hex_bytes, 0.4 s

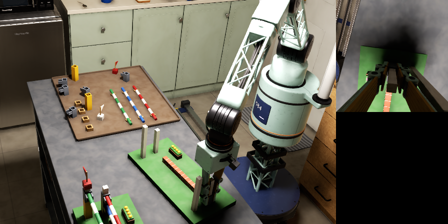R 234 1065 1017, 0 100 0, -81 0 -59, 23. Base. Camera 1122, 5 58 82, 100 -9 0

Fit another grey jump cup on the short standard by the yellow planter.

7FF8038088127F3800D03800800800
